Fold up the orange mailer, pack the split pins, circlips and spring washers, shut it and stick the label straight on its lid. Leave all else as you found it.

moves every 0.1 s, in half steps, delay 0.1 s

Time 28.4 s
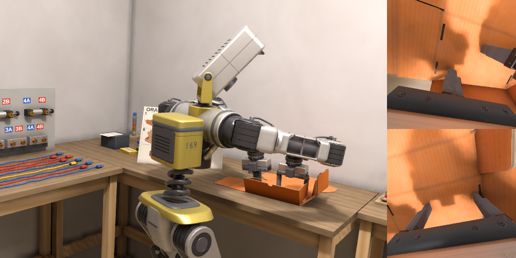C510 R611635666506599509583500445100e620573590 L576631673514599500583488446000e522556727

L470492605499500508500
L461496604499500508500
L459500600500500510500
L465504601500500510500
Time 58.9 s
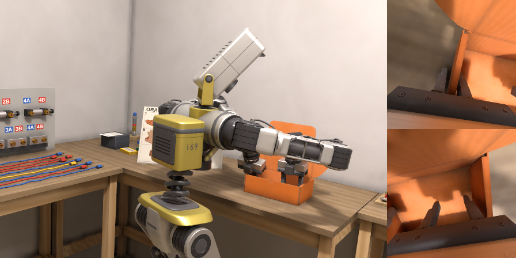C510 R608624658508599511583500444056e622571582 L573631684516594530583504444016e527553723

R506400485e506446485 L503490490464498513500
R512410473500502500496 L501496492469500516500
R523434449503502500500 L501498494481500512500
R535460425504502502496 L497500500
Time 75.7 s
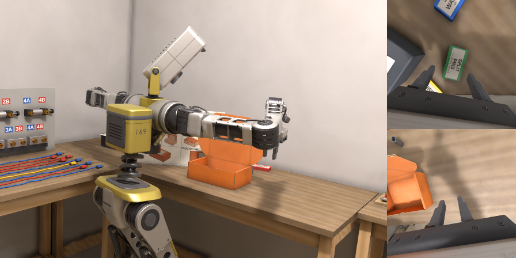C510 R583596658505598521583508444030e562559579 L438626828505599515597499477074e386561767

L508562507
L501536502
L500512500
hold
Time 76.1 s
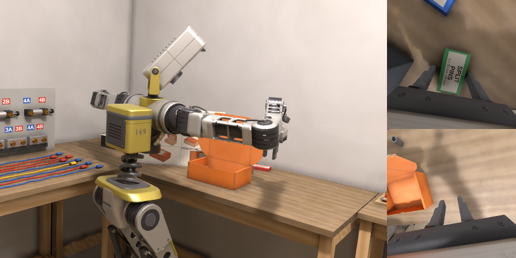C510 R583596658505598521583508444030e562559579 L439634828504599515597500476074e388563769

L500498500500500500478
hold
hold
hold
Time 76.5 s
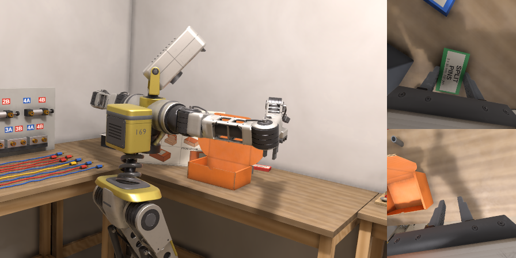C510 R583596658505598521583508444030e562559579 L439634828504599515597500476056e388563769

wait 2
L500492500
L500456500
L500422500
L500436500
L502476499
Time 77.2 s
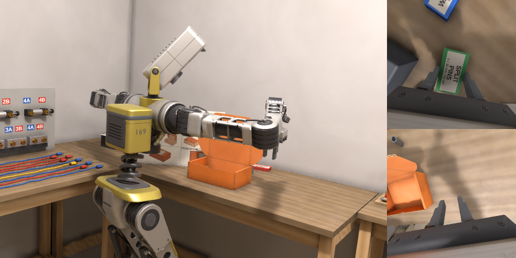C510 R583596658505598521583508444030e562559579 L439624828504599516597500476056e387562768

hold
hold
hold
hold
R500496500 L500494500
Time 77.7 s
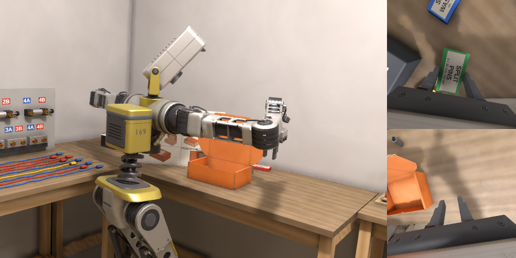C510 R583596658505598521583508444030e562559579 L439623828504599515597500476056e387562768

R500484500e500486500 L500482500e499486498
R500466500e500468500 L500464500e499468498
R500452500e500456500 L500452500e499454498
R500446500e501452502 L500446500e499452498
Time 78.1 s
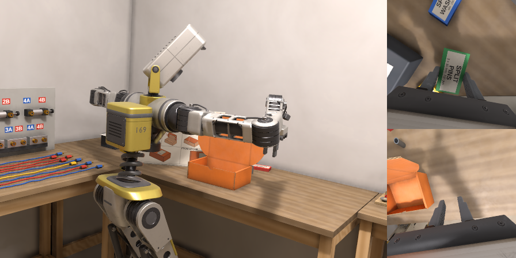C510 R583591658505598522583508444030e562554579 L439618828504599515597500476056e387556768

R500448500e501452502 L500446500e499454498
R500454500e500456500 L500452500e500456500
R499466498e499458498 L500466500e500456500
R499484498e498472497 L500482500e500472500
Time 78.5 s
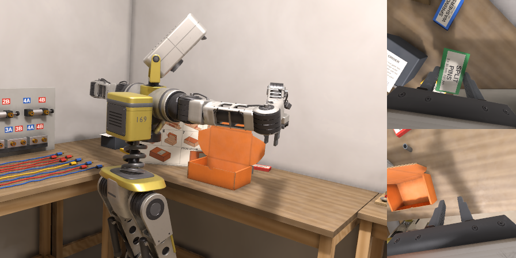C510 R583579658504598521583508444030e562544579 L439607828503599515597500476056e387546768

hold
hold
hold
hold
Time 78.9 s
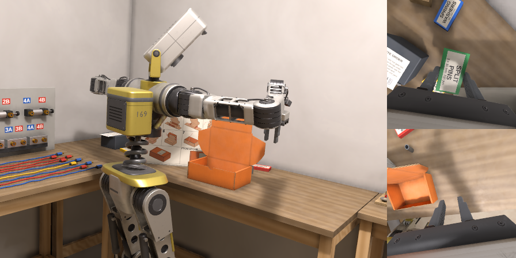C510 R583579658505598521583508444030e562543579 L439606828504599515597500476056e387545768

L463472468495500496500
L428444437492502493500
R499498498 L413430418491502492500
L421430412489502493500e425488419
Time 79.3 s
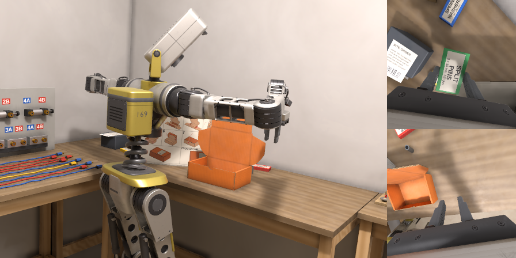C510 R583579658505598521583508445030e562543579 L429599820507599512597496476056e375541758

L435432404491502495500
L450434394492504496500
L470434387493504498500
L493436384495504496500
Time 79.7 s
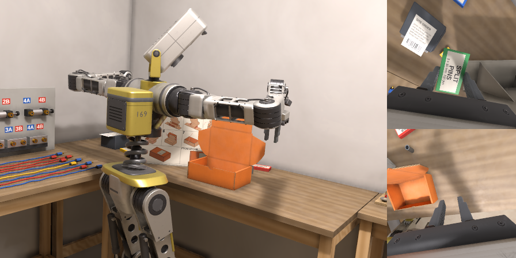C510 R583579658505598521583508445030e562543579 L417585799511599506596491474056e362540740

L524444385496506498500e478504452
L552452388497508500500e491508482
L579462403498508501500e512502526
L599472418500508500500e531498562
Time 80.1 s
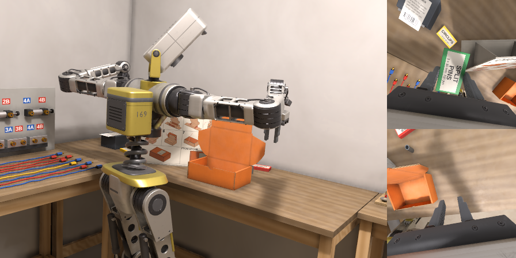C510 R583579658505598521583508444030e562543579 L423573776512599505595490470056e360540736

L615484433499510498500e555498597
L624492444499510498500
L627502449497510500500
L626508450500510500500
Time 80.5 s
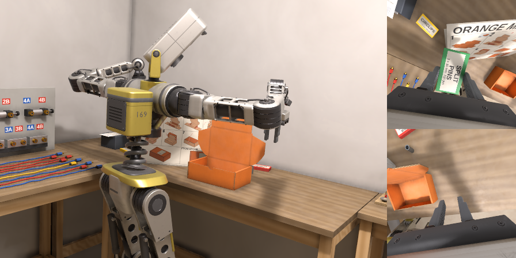C510 R583579658505598521583508444030e562543579 L447570763512599504593491464056e376541759

L624514444500510500500
L611516441502508499500e648514585
L570510460e596506545
Le534502514
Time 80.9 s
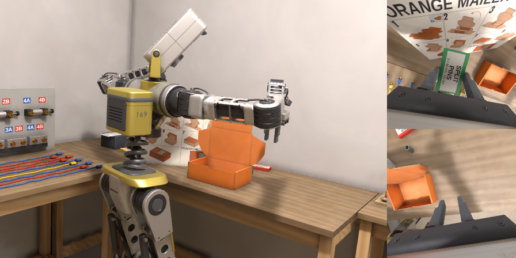C510 R583579659505598521583508444030e562542579 L471573751511599504590491458056e404543777

L500500497
hold
L509500495500502500500
L545510470501504502500
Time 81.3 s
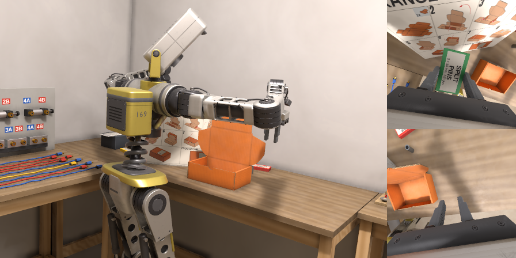C510 R583579658505598521583508444030e562543579 L472574750512599504590491458056e405544777

L584522442501506502500e632506529
L603530425503508500500e657496520
L603530420503508500500e655490501
L600532420503506500500e650492484
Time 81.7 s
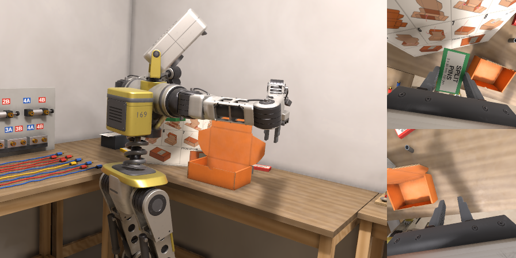C510 R583579658505598521583508444030e562543579 L490579738511599505588493453056e436544781

L599536423503506500500e645500471
L602540423504506499500
L601542424504506499500
L599548425506506501500
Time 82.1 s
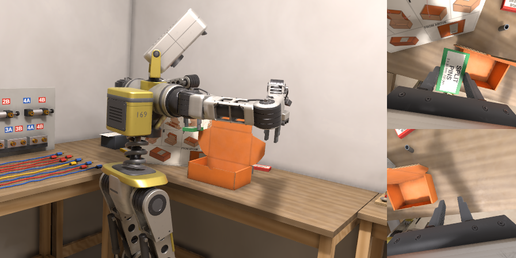C510 R583579658505598521583508444030e562543579 L511587721510599508586495449056e465545772

L600552430504506502500
L598558434503506500500
L595566436504506499500
L587580445504504499500
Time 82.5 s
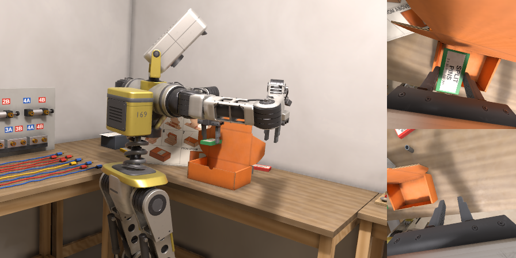C510 R583579658505598521583508444030e562543579 L531598706509599511584498446056e485550756

L577594453503504500500
L558610467
L538618481e513572452
L521604494
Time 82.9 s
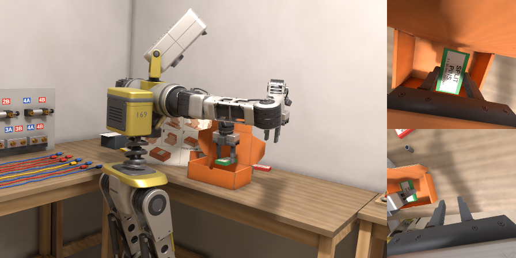C510 R583579658505598521583508444030e562543579 L546619697508599513583500444056e492561742

L509582498502500499512
L502546503502500499500
hold
hold
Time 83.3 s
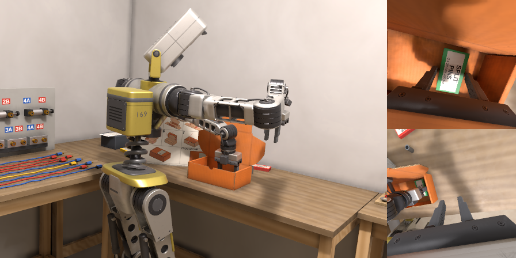C510 R583579658505598521583508445030e562543579 L548634697509599513583500444068e492567739

hold
hold
L494446502
L483394508
